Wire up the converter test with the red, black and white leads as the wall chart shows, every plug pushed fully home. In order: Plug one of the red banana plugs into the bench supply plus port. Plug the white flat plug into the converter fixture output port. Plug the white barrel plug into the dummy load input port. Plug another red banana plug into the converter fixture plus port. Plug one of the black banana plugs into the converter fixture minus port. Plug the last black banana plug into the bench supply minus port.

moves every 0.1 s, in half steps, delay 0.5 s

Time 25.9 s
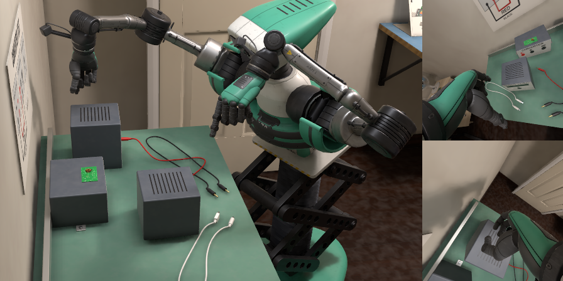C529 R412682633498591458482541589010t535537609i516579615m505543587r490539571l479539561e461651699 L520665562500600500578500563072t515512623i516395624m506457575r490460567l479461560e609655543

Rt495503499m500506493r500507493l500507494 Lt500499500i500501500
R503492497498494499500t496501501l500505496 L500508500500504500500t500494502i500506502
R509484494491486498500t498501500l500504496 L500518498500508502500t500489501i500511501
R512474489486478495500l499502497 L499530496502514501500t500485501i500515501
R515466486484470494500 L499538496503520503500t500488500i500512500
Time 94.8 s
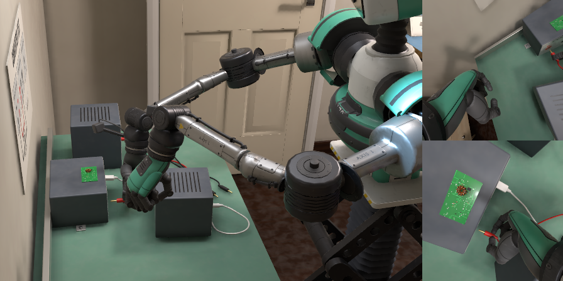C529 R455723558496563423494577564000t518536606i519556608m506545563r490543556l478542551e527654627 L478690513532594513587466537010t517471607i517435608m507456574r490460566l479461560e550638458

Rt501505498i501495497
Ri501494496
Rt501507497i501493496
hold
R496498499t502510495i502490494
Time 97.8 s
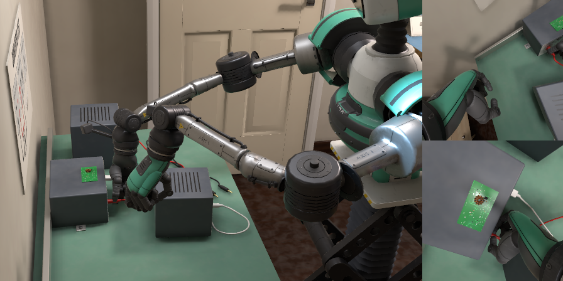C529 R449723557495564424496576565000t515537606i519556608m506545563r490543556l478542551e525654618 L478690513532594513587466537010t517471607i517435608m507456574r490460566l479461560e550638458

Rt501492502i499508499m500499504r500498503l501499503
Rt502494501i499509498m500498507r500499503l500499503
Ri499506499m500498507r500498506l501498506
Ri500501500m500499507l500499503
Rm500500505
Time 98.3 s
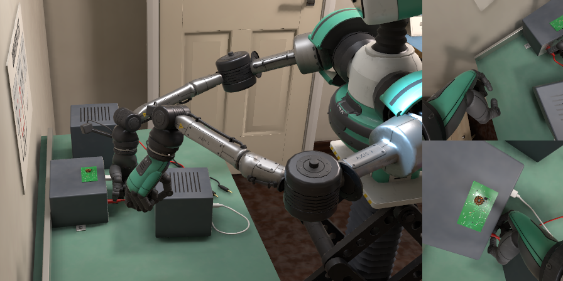C529 R449723557495564424497576565002t515535606i518559609m506545563r490543556l478542551e525653619 L478690513532594513587466537010t517471607i517435608m507456574r490460566l479461560e550638458

Rr500500502l500500502
Rt501500500i500499500r500500502
Rm500500501r500500502
R504492507r500500502l501500502
R511478520
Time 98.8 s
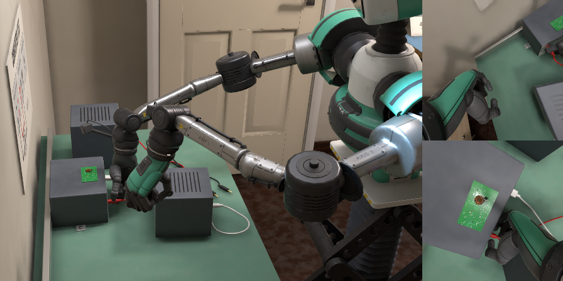C529 R449723557495564424497576565011t517529607i517566608m506543571r490541562l478539556e525653619 L478690513532594513587466537010t517471607i517435608m507456574r490460566l479461560e550638458

R514464523
R511456512r500499501
R509446502
R510432500
R516420500
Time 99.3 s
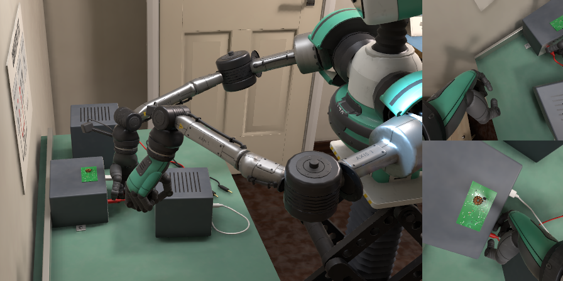C529 R449722558495565424497576565011t518528607i518565608m506543574r490541565l479539559e525653619 L478690513532594513587466537010t517471607i517435608m507456574r490460566l479461560e550638458

R527414502
R540416503
R550420504
R555432505
R550444504
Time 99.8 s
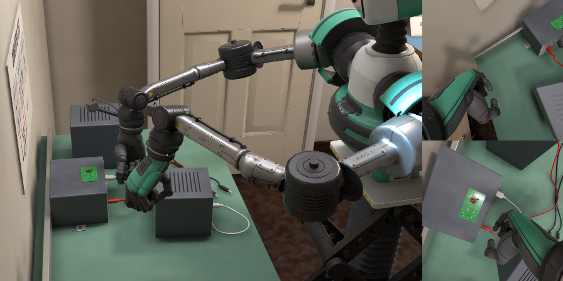C529 R453707560495565424497576565010t518529607i518565608m506543574r490540566l479539559e526649629 L478690513532594513586466537010t517471607i517435608m507456574r490460566l479461560e550638458

R542460502
R531476501
R521488501
hold
hold
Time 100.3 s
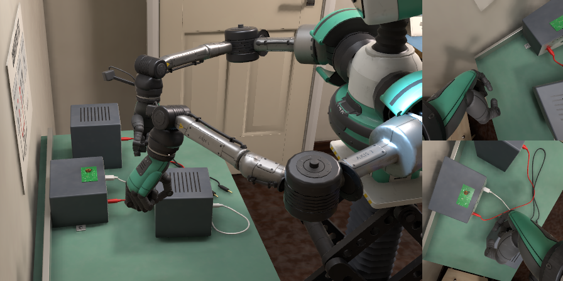C529 R464687561494565424497576565010t518529607i518565608m506543574r490540566l479539559e529641640 L478690513532594513587466537010t517471607i517435608m507456574r490460566l479461560e550638458

hold
R512504505501490504500t500501500i500499500
R523510511502480510500
R533516519505472513500
R542520520505466513500
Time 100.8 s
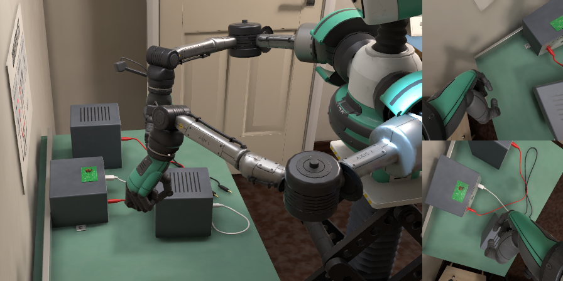C529 R470682562495565424497576565010t518529607i518565608m506543574r490540566l479539559e531640644 L478690513532594513587466537010t517471607i517435608m507456574r490460566l479461560e550638458

R547522523506460515500e533494543
R549524525506458517500
R551522524507458519500
R553524524507456519500
R553524524506456517500
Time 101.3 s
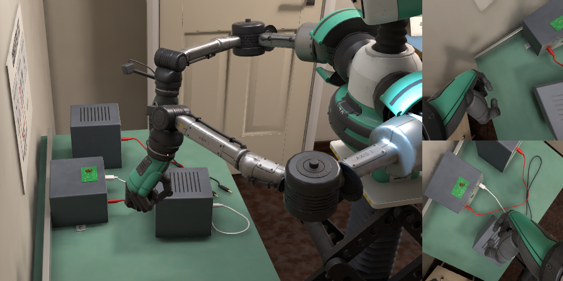C529 R476685565503566425481574565009t518529607i518565608m506543574r490540566l479539559e534640648 L478690513532594513587466537010t517471607i517435608m507456574r490460566l479461560e550638458

R551524524506456517500
R551524524506456517500
R549524523507456519500
R545524522507456519500
R538526521506456517500
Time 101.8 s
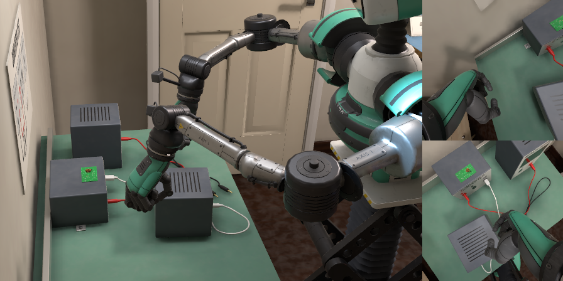C529 R490692571519573434445564554009t518529607i518565608m506543574r490540566l479539559e543639659 L478690513532594513587466537010t517471607i517435608m507456574r490460566l479461560e550638458

R528528520506458517500
R521528518507458519500
R514530515507456519500
R508530515506456517500
R501530514506456517500
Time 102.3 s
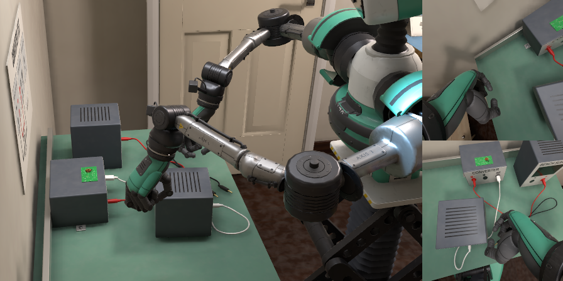C529 R504699578530580449418549528009t518529607i518565608m506543574r490540566l479539559e554637668 L478690513532594513587466537010t517471607i517435608m507456574r490460566l479461560e550638458

R501532514507458519500
R503532514507458519500
R503532514507456519500
R505536513506456517500
R505538513506458517500
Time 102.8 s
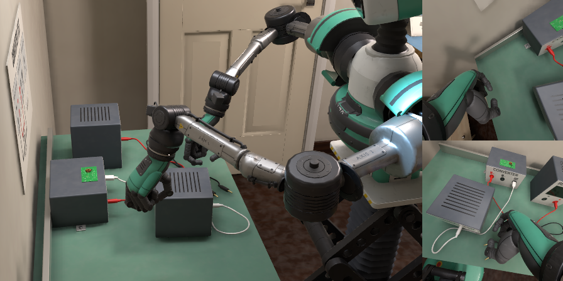C529 R508707583533588467406533494009t518529607i518565608m506543574r490540566l479539559e560636671 L478690513532594513587466537010t517471607i517435608m507456574r490460566l479461560e550638458

R509538510504464516500
R510536508503470514500
R509530504503478512500
R507522502502484508500
R502512501
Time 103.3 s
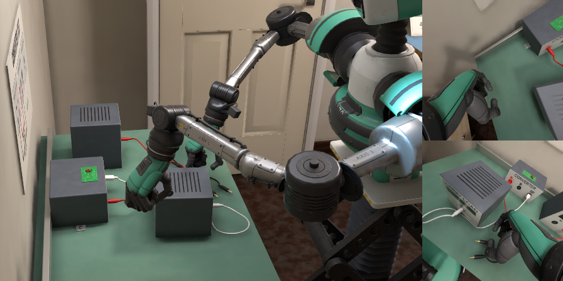C529 R509716587528595484410520461009t518529607i518565608m506543574r490540566l479539559e562637672 L478690513532594513587466537010t517471607i517435608m507456574r490460566l479461560e550638458

hold
hold
hold
hold
R502510500
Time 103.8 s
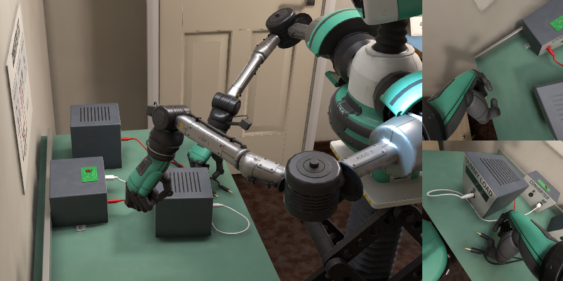C529 R510725589520598494422512439009t518529607i518565608m506543574r490540566l479539559e563639672 L478690513532594513587466537010t517471607i517435608m507456574r490460566l479461560e550638458

R504522499
R502530500
R500532500502498500500
R502526500
R502518500500500500500e490502494
R500508500
R498502500
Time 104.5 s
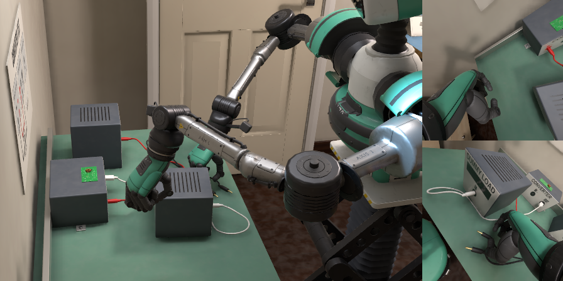C529 R511728589520598493422512439009t518529607i518565608m506543574r490540566l479539559e562640671 L478690513532594513587466537010t517471607i517435608m507456574r490460566l479461560e550638458

hold
hold
R500502500t500502500i500497500
Rt500504500i501495500
hold
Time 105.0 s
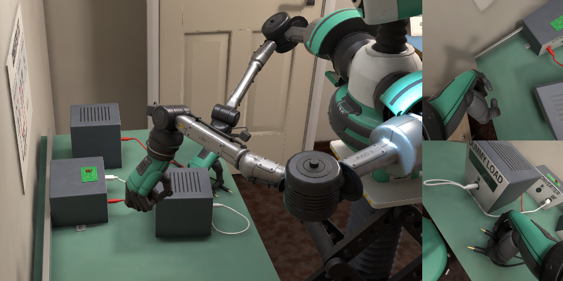C529 R511734589520598494422512439009t518529607i518565608m506543574r490540566l479539559e560642670 L478690513532594513587466537010t517471607i517435608m507456574r490460566l479461560e550638458

R502502501t500503499i501495500
Rt500502499i500495500
R502502500t500502500
Rt500502500i500496500
R500500500t500502499i500497499
R500492500t501510494i502490494m500500498r500500498l500500498
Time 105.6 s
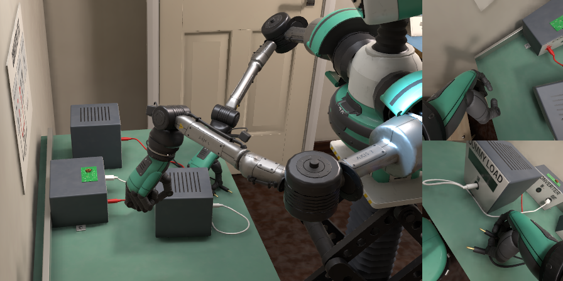C529 R511734589520598494422512439004t518533607i519560607m506543574r490540566l479539559e560642669 L478690513532594513587466537010t517471607i517435608m507456574r490460566l479461560e550638458

R502484500t502517489i504484489m500500497r500500497
R500474500t502519488i504482487m500500497l501500497
R500468500m500500497r500500497
R500462500t501514492i503485491m500500497r500500497l501501498
R500458498t501510495i502489494m500500497l500500498
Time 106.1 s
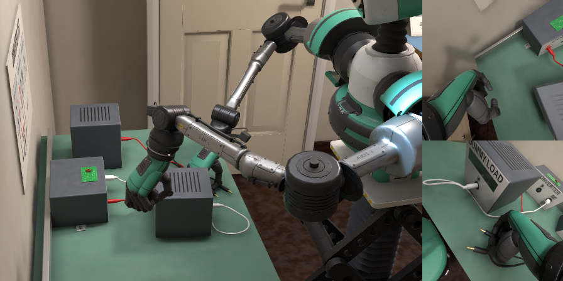C529 R511734589520598494422512439000t518535606i519556608m506543574r490540566l479539559e560642669 L478690513532594513587466537010t517471607i517435608m507456574r490460566l479461560e550638458

R500464500t501508496i502490495m500500497r500500497l500500498
R502472500i502490494m500500497l500500498
R500486500m500500497r500501497l500501498
hold
Rt501509495m500501497r500501498l500501498
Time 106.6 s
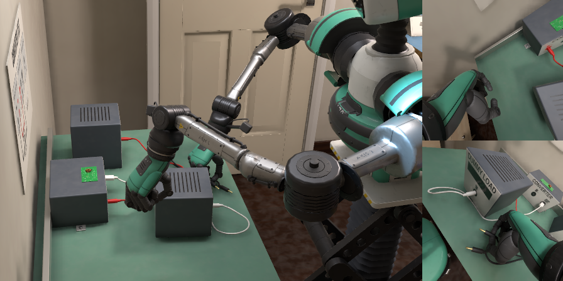C529 R511726589520598494422512439000t518536606i519556608m506543569r490540561l479540555e562639671 L478690513532594513587466537010t517471607i517435608m507456574r490460566l479461560e550638458

hold
R500498500500502500500
R494490501500510500500t501507496i497493495m500501499r499501499l500501499
R489482505500520500500t501506497i497494496
R479478507501532498500t501505497
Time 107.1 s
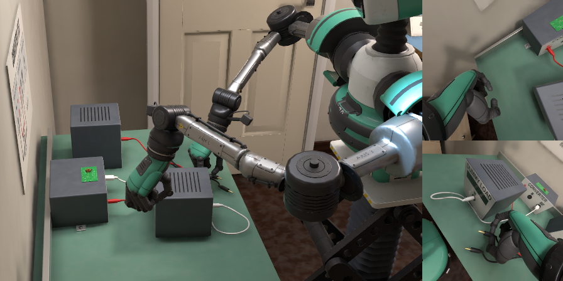C529 R511721589520598494422512439000t518535606i523555608m506543565r490541558l479541553e563637672 L478690513532594513587466537010t517471607i517435608m507456574r490460566l479461560e550638458

R471478509503540497500t501505498i500495497r500502499
R461482510504544499500t501504498
R456486513502548500500i501496498
R452488514502550500500
R450490512504550499500
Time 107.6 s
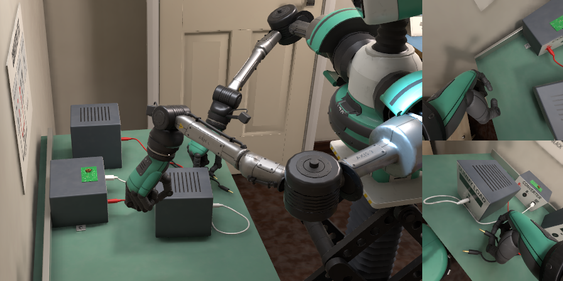C529 R509719590520598492416513447000t518535606i519555608m506545563r490542556l478542551e564636672 L478690513532594513587466537010t517471607i517435608m507456574r490460566l479461560e550638458

R449492509504550499500
R450492504503550497500i501495497
R448492498503548497500t501506498i501494497
R449492494504548499500t500507497i501493496e452516464
R451494492504550499500
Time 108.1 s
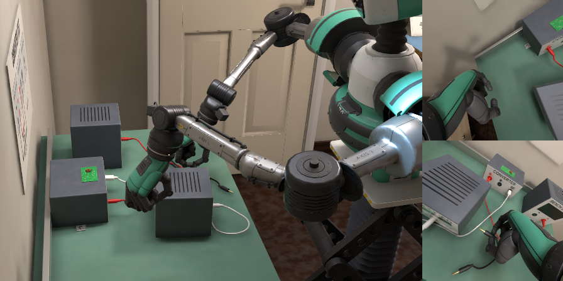C529 R498715593517598486402515488000t519535606i519555608m506545562r490543556l478542551e561638671 L478690513532594513587466537010t517471607i517435608m507456574r490460566l479461560e550638458

R450494490504550499500t500508496i501492495
R450496488504550499500t501508496
R451498485504548499500t501507497i502493496
R453498483504548499500t501508496i502492495
R455498478504550499500
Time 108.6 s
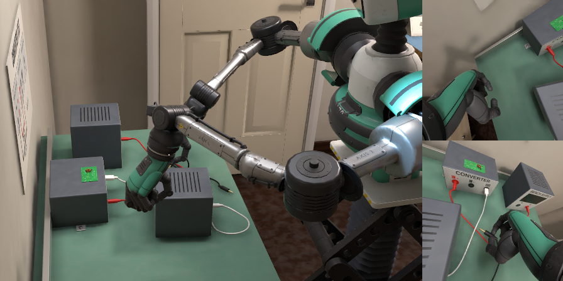C529 R483713593512598482407517534000t519535606i519555608m506545562r490543556l478542551e550643664 L478690513532594513587466537010t517471607i517435608m507456574r490460566l479461560e550638458

R460498471503550497500t501509496i501491495
R463500466501550498500
R466500461502548500500
R469502458504548499500
R471510458504550499500
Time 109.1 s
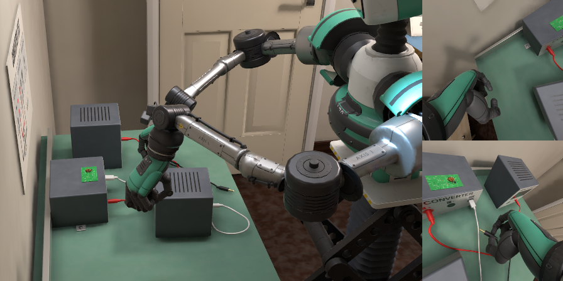C529 R469712589505598481433517572000t519535606i520555608m506545562r490543556l478542551e537648650 L478690513532594513587466537010t517471607i517435608m507456574r490460566l479461560e550638458

R474520461504548499500
R480534470504540499500
R486544479502530500500
R493540489502520500500
R497528495502514500500
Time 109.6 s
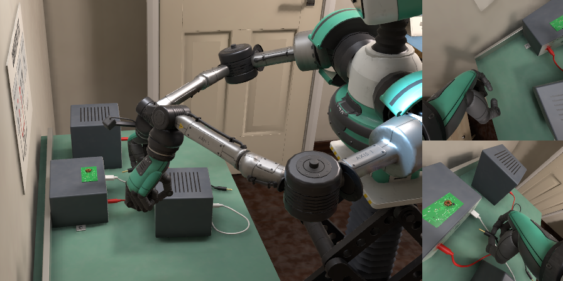C529 R460713579499598483473516595000t518535606i519555608m506545562r490543556l478542551e526651628 L478690513532594513587466537010t517471607i517435608m507456574r490460566l479461560e550638458

R500514498t500507497i501492495
R500504500500502502500t500504498i500494497
Ri501495497m500500501
Rr500500501l500499501
hold
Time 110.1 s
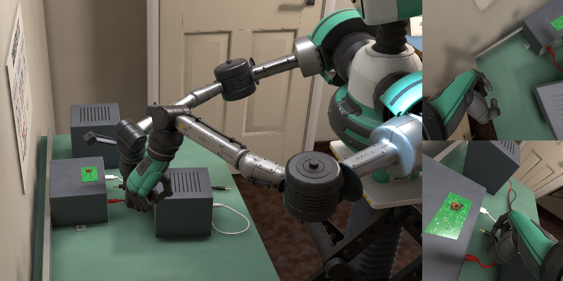C529 R455722573496599486502514599000t518535606i519555608m506545562r490543556l478542551e524654606 L478690513532594513587466537010t517471607i517435608m507456574r490460566l479461560e550638458

Rm500500501
hold
hold
hold
hold
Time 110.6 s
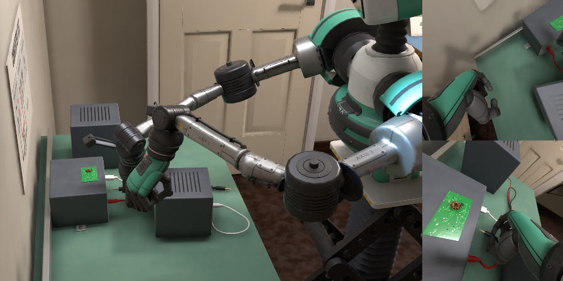C529 R455723573495599486504514599000t518535606i519556608m506545563r490543556l478542551e524654603 L478690513532594513587466537010t517471607i517435608m507456574r490460566l479461560e550638458

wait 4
R496500499499492504500
R491500498498486509500
R491500498499482513500
R490500500499482513500
R490500500499484511500
R492500500500486508500
R491500498499492506500
R491500498
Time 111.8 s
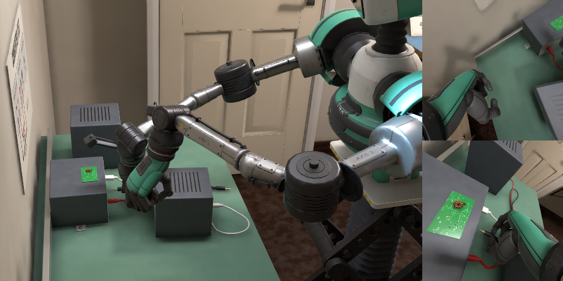C529 R454723573492599485499515599000t518535606i519556608m506545564r490543557l478541552e524654606 L478690513532594513587466537010t517471607i517435608m507456574r490460566l479461560e550638458

R491498496
R491498496
R491498498500502500500t501503499r500499501
R491500498
R493498498500502500500t501504499
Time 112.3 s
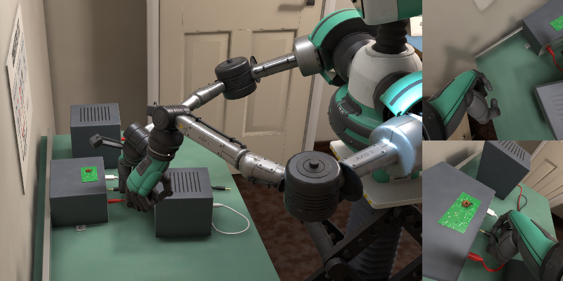C529 R451724573486598483484514598000t518535606i519556608m506545564r490543557l478541552e524655611 L478690513532594513587466537010t517471607i517435608m507456574r490460566l479461560e550638458

Rt502505498i501494496r500501499 L500500500
Rt502506497i501493495m500500499
Rt502507497i501492495l501501499
Rt502508497
Rt502511495i502489493
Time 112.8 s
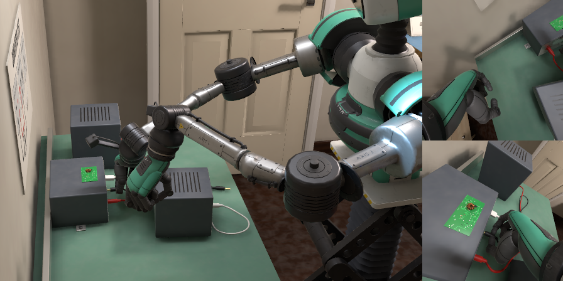C529 R449724572485597483485514598000t518535606i519555608m506545564r490542557l478541552e524655608 L479690513532594513587466537010t517471607i517435608m507456574r490460566l479461560e550638458

R494500499t503518490i504483488m500500501l500500501
R489500497t503522487i504480484
R487498491i502479483m500499500
R486498493t505522486m500500499l500500499
R486500495
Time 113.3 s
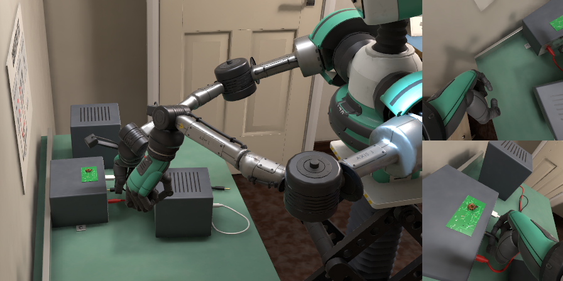C529 R449723572485598484486514598000t518535606i519555608m506545563r490543557l478542551e524654607 L479690513532594513587466537010t517471607i517435608m507456574r490460566l479461560e550638458

R484500496
R483500496
R481498498
R484496502
hold
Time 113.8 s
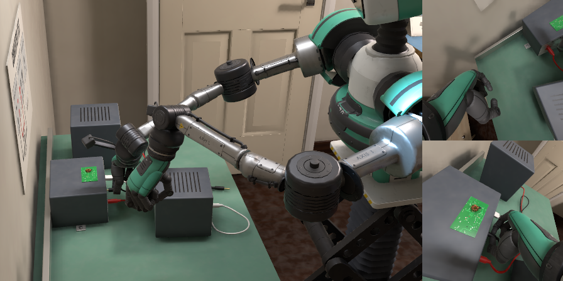C529 R447724571485598484486514598000t516536606i519556608m506545563r490543557l478542552e524654604 L479690513532594513587466537010t517471607i517435608m507456574r490460566l479461560e550638458

R492494500
R491494496
R490496494
Rt507520488r499500499
R498498499
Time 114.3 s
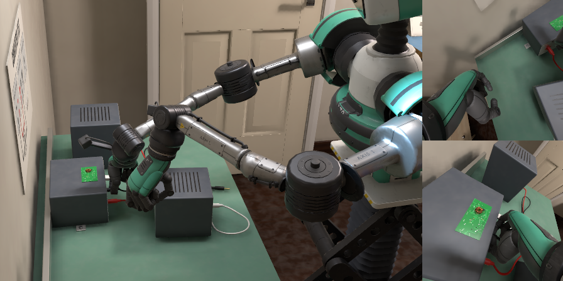C529 R445724571485598484486514598000t515537606i519556609m506545563r490543556l478542551e524653602 L479690513532594513587466537010t517471607i517435608m507456574r490460566l479461560e550638458

R503498503
R503498503
hold
hold
Rt506516491i504483487
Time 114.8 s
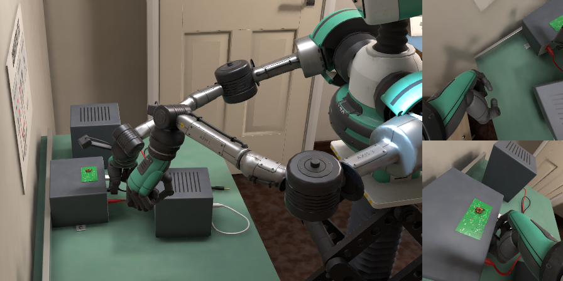C529 R445724571485598484486514598000t515537606i519556609m506545563r490543556l478542551e524653601 L479690514531594513587466537010t517471607i517435608m507456574r490460566l479461560e550638458

Rt502506497i501494496
Rt499500500i500501500
Rt499499500
R502500500t500498500i500502500
Rt501497501i500502500
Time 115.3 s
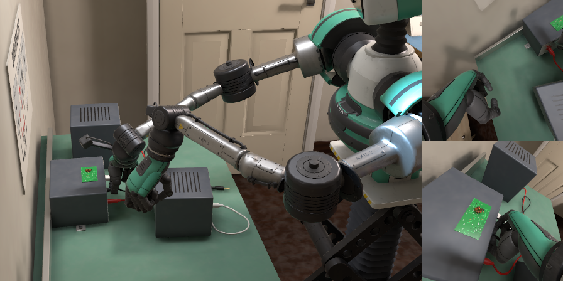C529 R445724571485597483486514598000t516537606i519556609m506545563r489543556l478542550e523654603 L478690513532594513586466537010t517471607i517435608m507456574r490460566l479461560e550638458

Rt500494500i499507500m500499502r500499501l500499501
Rt501493501i499509499m500499505r500499502l501497503
Rt501496500i499506499m500498507r500498506l500499504
Rm500499507r500499504l501499503
Rm500500506r501497504l501500506
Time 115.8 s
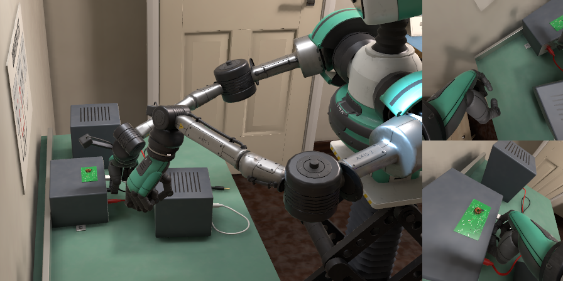C529 R445723571485597484486514598001t515535606i519557609m506545563r489543556l478542550e524653603 L478690513532594513587466537010t517471607i517435608m507456574r490460566l479461560e550638458

R500500500r500499505
Rm500501503
Rt501500500r500501503
R502496500m500500501l500500501
R507480502r500500501
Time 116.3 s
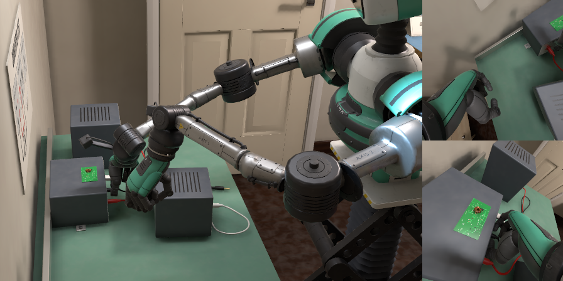C529 R446724571485598484486514598010t517529607i518565608m506543570r490541560l478540554e524654603 L478690513532594513587466537010t517471607i517435608m507456574r490460566l479461560e550638458

R514462507
R514452507
R509446504
R506432501
R506418501
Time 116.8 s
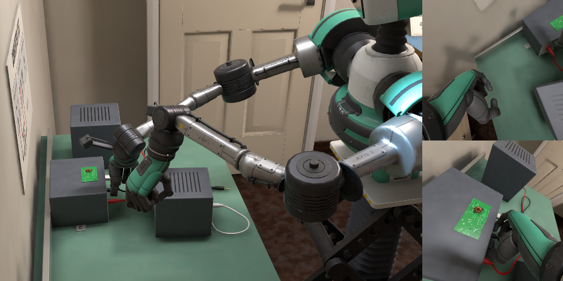C529 R446724571485598484486514598011t517529607i517565608m506544574r490540565l479539559e524654603 L478690513532594513587466537010t517471607i517435608m507456574r490460566l479461560e550638458

R504406501
R504402501
R504410501
R504428499e494462508
R504448501e496466507
